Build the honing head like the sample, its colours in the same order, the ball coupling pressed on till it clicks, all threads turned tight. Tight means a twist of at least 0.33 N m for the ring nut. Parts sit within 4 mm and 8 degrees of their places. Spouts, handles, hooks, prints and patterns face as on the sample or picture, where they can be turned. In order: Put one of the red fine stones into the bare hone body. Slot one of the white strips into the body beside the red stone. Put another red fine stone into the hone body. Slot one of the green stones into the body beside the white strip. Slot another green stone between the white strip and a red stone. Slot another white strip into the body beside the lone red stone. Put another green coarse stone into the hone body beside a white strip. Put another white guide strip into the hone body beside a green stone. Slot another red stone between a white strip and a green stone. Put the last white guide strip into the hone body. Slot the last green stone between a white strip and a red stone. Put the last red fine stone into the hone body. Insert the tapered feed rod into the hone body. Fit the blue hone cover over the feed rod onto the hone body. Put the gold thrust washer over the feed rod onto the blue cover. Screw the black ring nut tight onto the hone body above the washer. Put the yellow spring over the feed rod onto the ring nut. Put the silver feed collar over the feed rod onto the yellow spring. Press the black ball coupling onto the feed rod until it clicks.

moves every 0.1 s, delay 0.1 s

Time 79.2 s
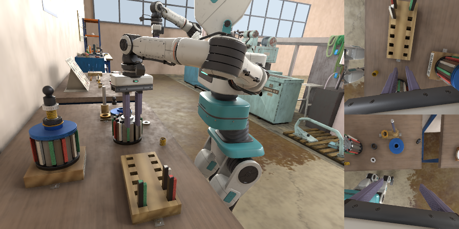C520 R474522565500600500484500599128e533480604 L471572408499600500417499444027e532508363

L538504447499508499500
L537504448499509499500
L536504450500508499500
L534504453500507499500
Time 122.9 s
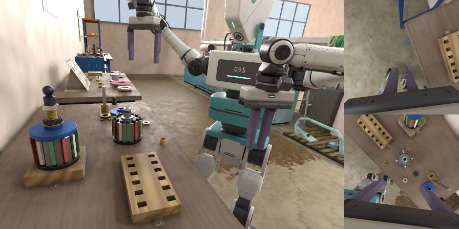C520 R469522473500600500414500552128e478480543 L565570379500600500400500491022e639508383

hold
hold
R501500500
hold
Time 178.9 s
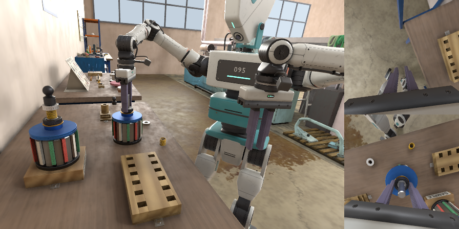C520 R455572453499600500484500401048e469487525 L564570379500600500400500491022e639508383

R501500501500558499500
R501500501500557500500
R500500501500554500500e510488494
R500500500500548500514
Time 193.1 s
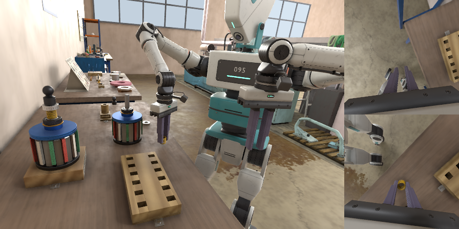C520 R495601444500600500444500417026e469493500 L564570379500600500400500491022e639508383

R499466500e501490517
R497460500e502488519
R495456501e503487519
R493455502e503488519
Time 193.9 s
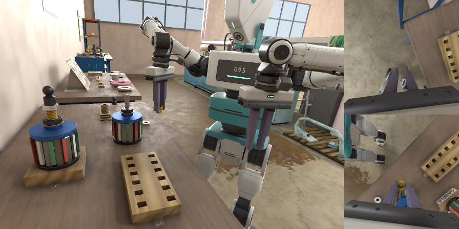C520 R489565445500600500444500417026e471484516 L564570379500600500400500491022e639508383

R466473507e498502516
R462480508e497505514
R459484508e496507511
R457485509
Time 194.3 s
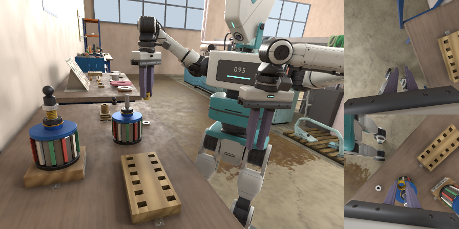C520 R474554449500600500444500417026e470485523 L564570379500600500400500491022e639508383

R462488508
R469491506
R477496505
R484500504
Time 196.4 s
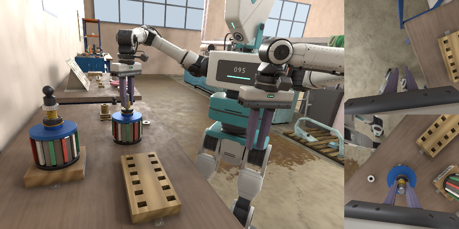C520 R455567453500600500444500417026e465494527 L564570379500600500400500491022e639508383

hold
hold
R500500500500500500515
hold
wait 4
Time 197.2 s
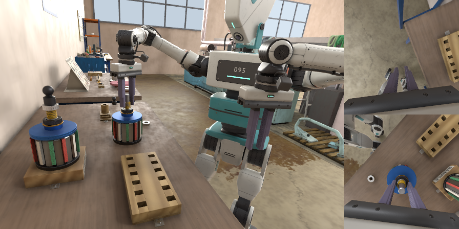C520 R455567453500600500444500417041e465494527 L564570379500600500400500491022e639508383

R500496500
R500490500
R500479500
R500466500
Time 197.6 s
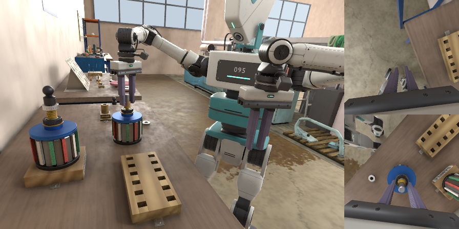C520 R455564453500600500444500417041e466493527 L564570379500600500400500491022e639508383

R500462502
R499467504
R497481511500500500526e500500509
R496498521e496511519
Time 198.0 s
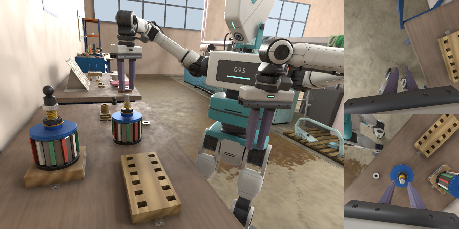C520 R455549454499600500444499417041e468488528 L564570379500600500400500491022e639508383

R494517532
R493532539
R496541543
R502546544
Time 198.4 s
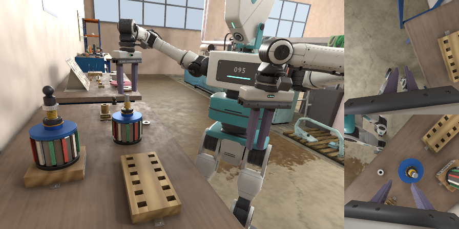C520 R452558469499600499444499417067e466497541 L564570379500600500400500491022e639508383

R511548542
R521548538
R527546534e513580522
R529543531e522563522
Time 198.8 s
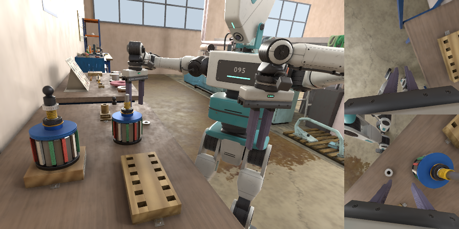C520 R459579486500600498445498417067e466529558 L564570379500600500400500491022e639508383

R525537528e524537523
R518529520e520517522
R511521512e512503514
R504513505e505497507
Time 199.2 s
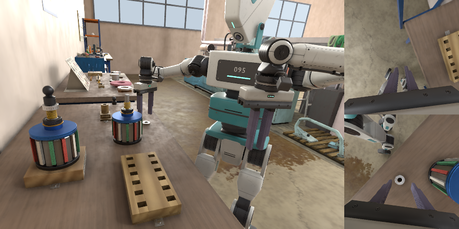C520 R469594496499600499444499417067e477549567 L564570379500600500400500491022e639508383

R501507501e501496503
R500503500
hold
hold
R500505500
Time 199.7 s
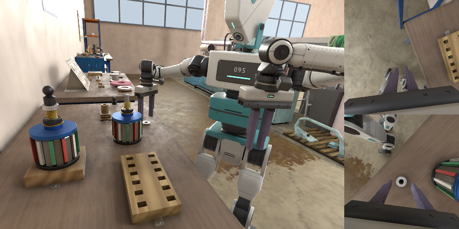C520 R470597497500600500444499417067e478548570 L564570379500600500400500491022e639508383

R500511500
R500517501
R500519500500500500469
R500514500
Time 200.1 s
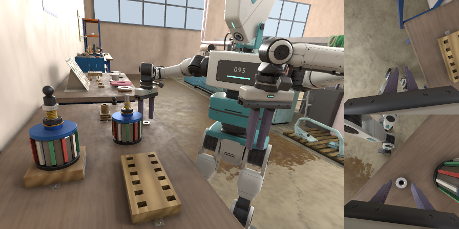C520 R470602497500600500444500417067e479549570 L564570379500600500400500491022e639508383

R500506500
hold
hold
R500500500
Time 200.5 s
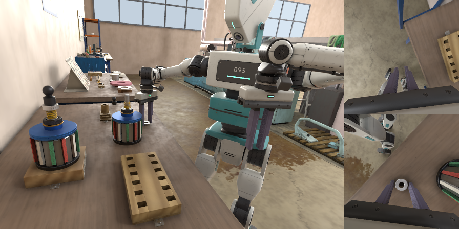C520 R470605497500600500444500417042e480549571 L564570379500600500400500491022e639508383

hold
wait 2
R500496500
R500490500
R500480499
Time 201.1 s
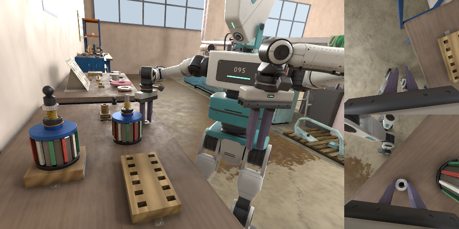C520 R470604497500600500444500417041e480549571 L564570379500600500400500491022e639508383

R500471498
R499462496
R498456493
R496452488
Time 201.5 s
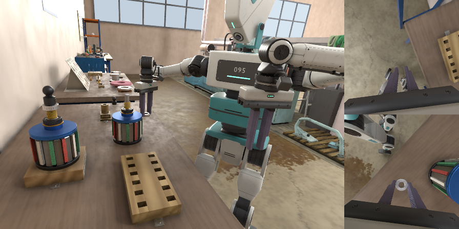C520 R469590496499600499444499417041e476547568 L564570379500600500400500491022e639508383

R494450483
R492448476
R490448469
R489451462
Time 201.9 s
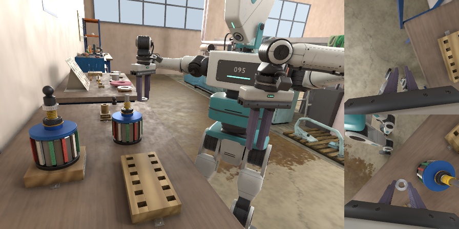C520 R466567487500600500444500417041e467530559 L564570379500600500400500491022e639508383

R487457458e495444463
R486468455e498454460
R486479453e500464459
R486490457
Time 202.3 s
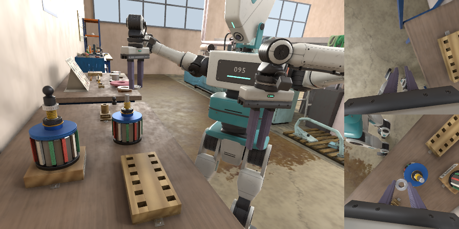C520 R460550468500600501444501417041e464504543 L564570379500600500400500491022e639508383

R488499465
R491505475
R493508484
R496507492
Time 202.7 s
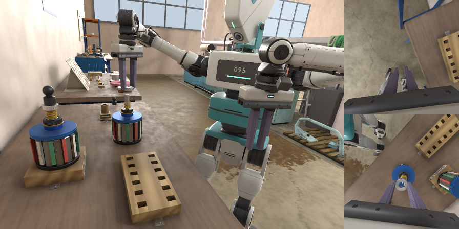C520 R456550454500600500444500417041e465495528 L564570379500600500400500491022e639508383

R498505497
R500503500
hold
hold
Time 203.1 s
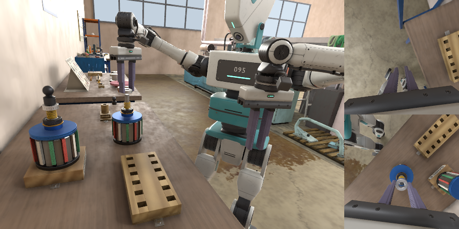C520 R455552453500600500444500417041e464495527 L564570379500600500400500491022e639508383

hold
R499503500
R499507500
R499510500
R500512500
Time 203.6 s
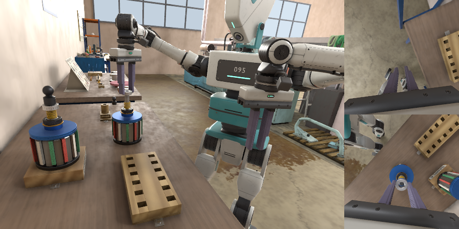C520 R455554453500600500444500417041e464496527 L564570379500600500400500491022e639508383

R500515500
R500516500
R500512500
R500507500
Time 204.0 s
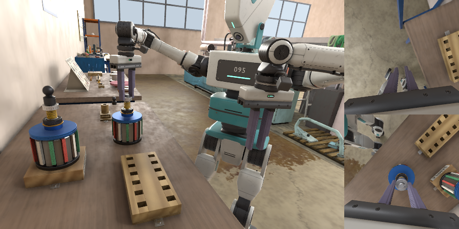C520 R455560453500600500444500417041e463498527 L564570379500600500400500491022e639508383

R500503500
hold
hold
R500501500500500500514
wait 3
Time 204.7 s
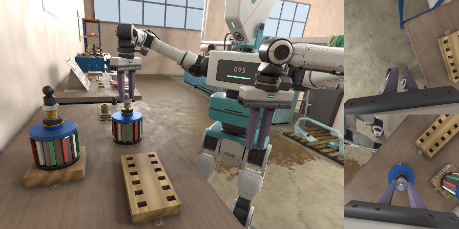C520 R455561453499600500444499417041e463498527 L564570379500600500400500491022e639508383

hold
R500500500
R500496500
R500489500e500500499
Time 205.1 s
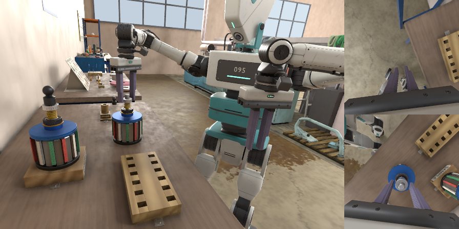C520 R455562453500600500444500417055e463498527 L564570379500600500400500491022e639508383

R500479500
R499470501
R498469505
R495477514
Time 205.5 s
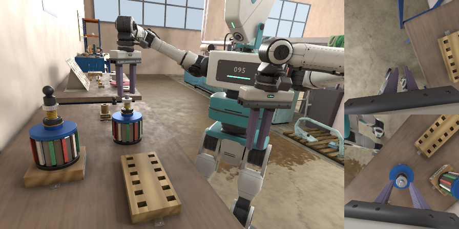C520 R454553453500600500444500417055e464496527 L564570379500600500400500491022e639508383

R493488515
R496496508e504492506
Re508483502
Re510481500
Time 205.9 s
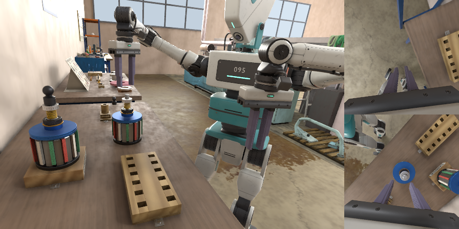C520 R452546458500600500444500417055e466494531 L564570379500600500400500491022e639508383

Re511481500
Re512480499
Re513479498
Re514480497
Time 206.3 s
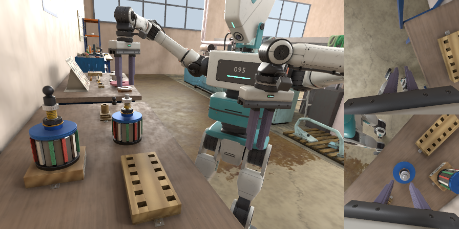C520 R453546458500600500444500417055e470485531 L564570379500600500400500491022e639508383

Re515480496
R498501504500500500503e513484499
R490506522e502501518
R482511542
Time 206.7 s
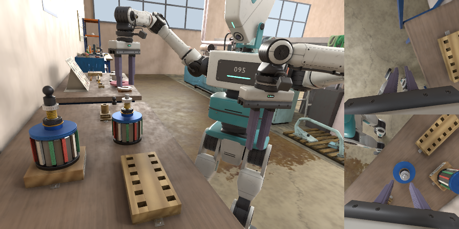C520 R452546458500600500444500417055e477477530 L564570379500600500400500491022e639508383

R476516554
R475519557e497528547
R476520558e500530545
R476520558e503532542
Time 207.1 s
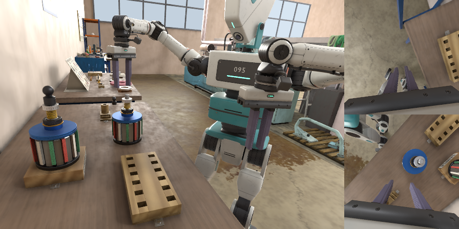C520 R443553480500600499444499417058e475487549 L564570379500600500400500491022e639508383

R475520558e508526536
R475520559e514513530
R475519559
R475519560
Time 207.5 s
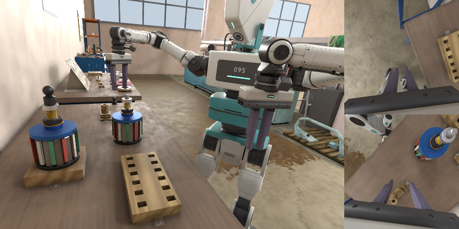C520 R433562505500600499444499417058e479498566 L564570379500600500400500491022e639508383

R474519560
R474519559
R474519559
R474519559
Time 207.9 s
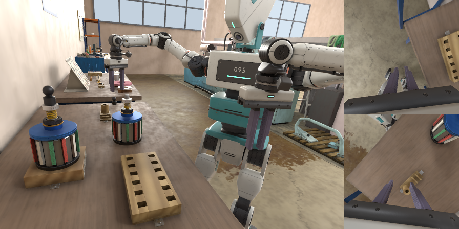C520 R423571531500600499444499417058e485498573 L564570379500600500400500491022e639508383

R474519559
R475519559
R475518556
R477517552
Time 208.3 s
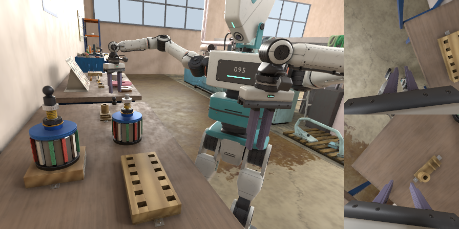C520 R412580557500600499444499417058e485502575 L564570379500600500400500491022e639508383

R481514543
R486510532
R491506520
R495503510
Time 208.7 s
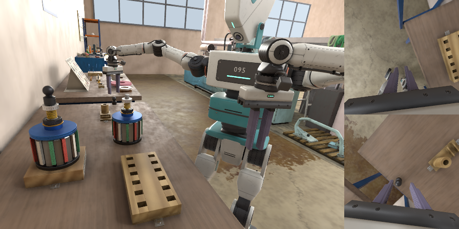C520 R405586576500600499444499417058e479510572 L564570379500600500400500491022e639508383

R498501504
hold
hold
hold
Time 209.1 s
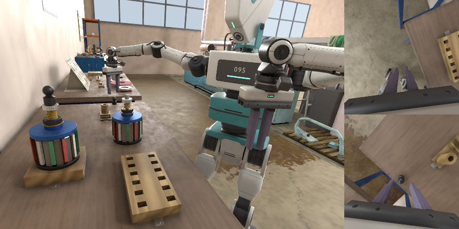C520 R403587579500600500444500417058e478511571 L564570379500600500400500491022e639508383

R500506500
R500513500
R500523500
R501530500
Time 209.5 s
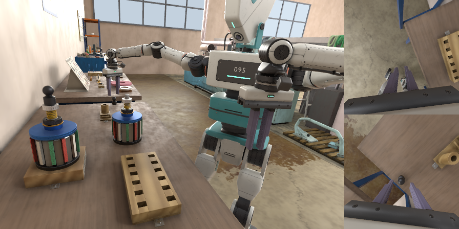C520 R403591579500600500444500417058e478512571 L564570379500600500400500491022e639508383

R502531500
R501527500500500500468
R500517500
R500507500
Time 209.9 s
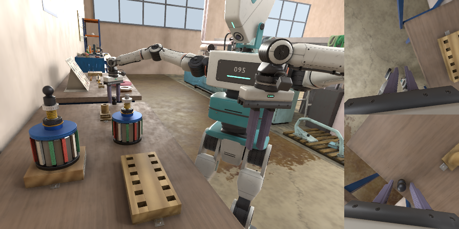C520 R404603579500600500444500417058e476516570 L564570379500600500400500491022e639508383

hold
R500500500
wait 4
R500495500
R501490498
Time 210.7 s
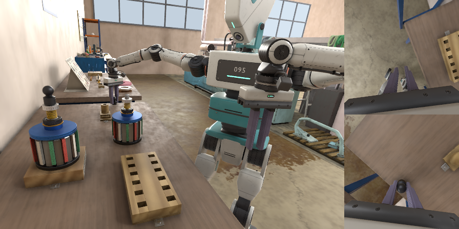C520 R404604579500600500444500417030e476516570 L564570379500600500400500491022e639508383

R504484491e507493507
R508480481
R514478469
R519479459
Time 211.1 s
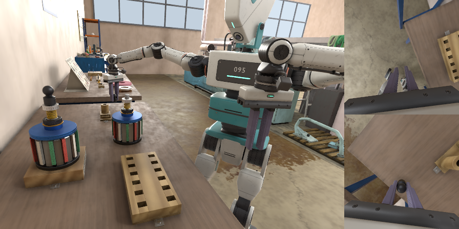C520 R406597573499600500444500417030e479513573 L564570379500600500400500491022e639508383

R521478451
R523477445
R525477443
R525477443e502492498
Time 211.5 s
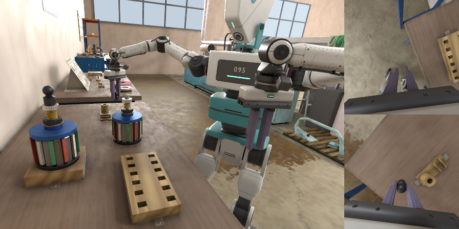C520 R417586547499600501444500417030e485501575 L564570379500600500400500491022e639508383

R524476443e498497496
R524476443e494498493
R525477442e489501490
R524477443
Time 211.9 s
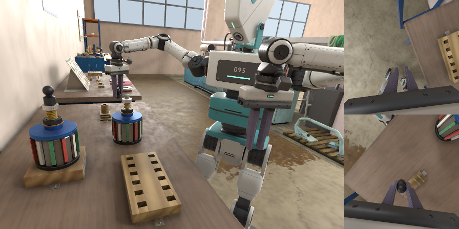C520 R426577525499600501444500417030e484500573 L564570379500600500400500491022e639508383

R524478444
R523478446
R519482455e475527479
R514485465e480523481
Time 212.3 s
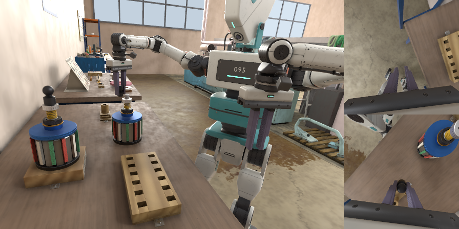C520 R436567501499600501444500417030e476504566 L564570379500600500400500491022e639508383

R511487471e489499481
R512486470e496478480
R516482462
R519481455
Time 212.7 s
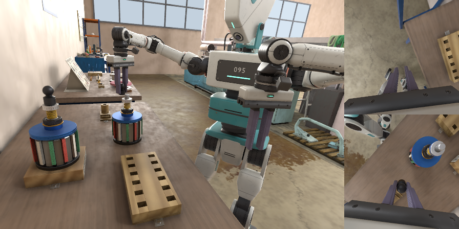C520 R441561488500600501444501417030e470505557 L564570379500600500400500491022e639508383

R520479451
R521478449
R519480453
R516484460
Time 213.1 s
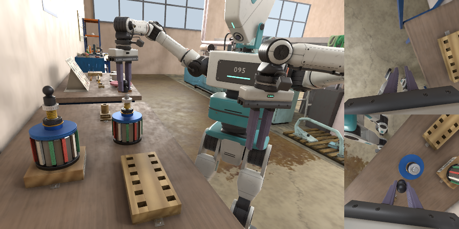C520 R450553466500600501444501417030e472487540 L564570379500600500400500491022e639508383

R513489469
R509495477
R505500486
R502503494
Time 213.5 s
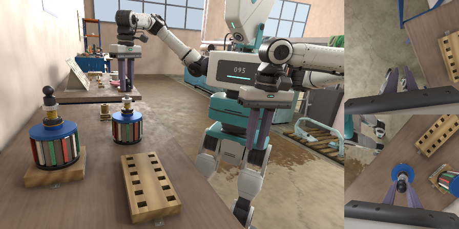C520 R455550453500600500444500417030e474479526 L564570379500600500400500491022e639508383

hold
R500500500
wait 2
R499503500500500500490
R498506500
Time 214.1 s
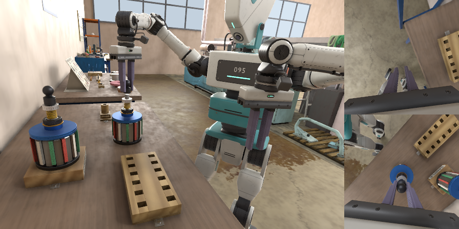C520 R455551453500600500444500417030e474480525 L564570379500600500400500491022e639508383

R499509501
R500509500
R500509500
R500511501
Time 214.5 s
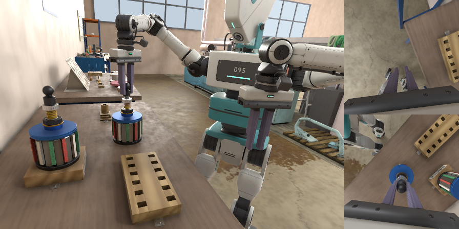C520 R455554453500600500444499417030e474480525 L564570379500600500400500491022e639508383

R499514501
R499514501e495507500
R499517501
R499520502
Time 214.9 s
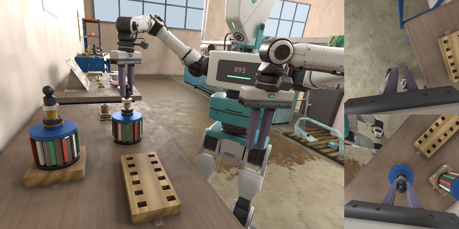C520 R455555452499600499444499417030e473481526 L565570379500600500400500491022e639508383

R499523502
R499524502
hold
hold
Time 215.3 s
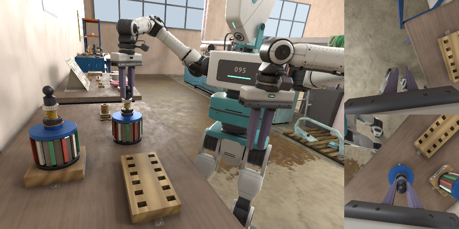C520 R455558452499600499445498417031e472482526 L565570379500600500400500491022e639508383

hold
R499512502
R500507501
R500504501
R501502501501500499512
